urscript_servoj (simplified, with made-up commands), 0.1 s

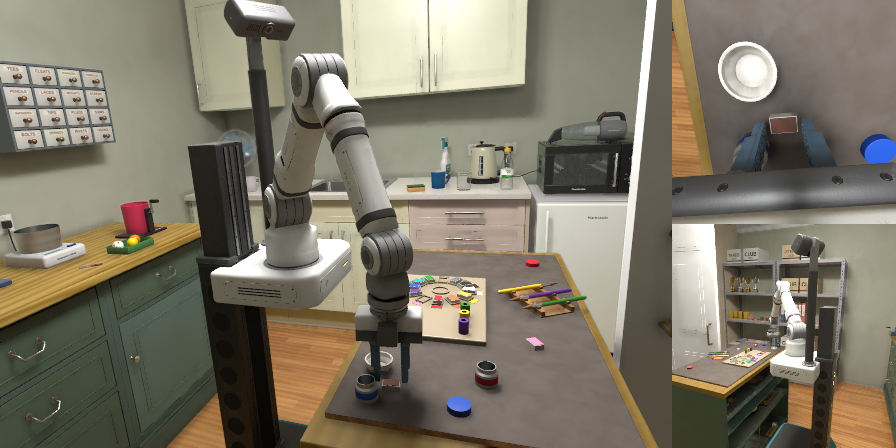R joints 45 39 109 0 33 -144, 418 -363 42, -1 0 -100, 99 15 -1, 37. Torso joints 560. Base. Camera 586 -1019 486, -35 91 -24, 94 34 -7
servoj([0.7926, 0.6809, 1.8944, -0.0034, 0.5733, -2.5160])
rq_move(169)
set_torso([0.560])
set_base([0.000, 0.000, 0.0000])

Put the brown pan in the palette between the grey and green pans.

servoj([0.7926, 0.7001, 1.8951, -0.0034, 0.5525, -2.5159])
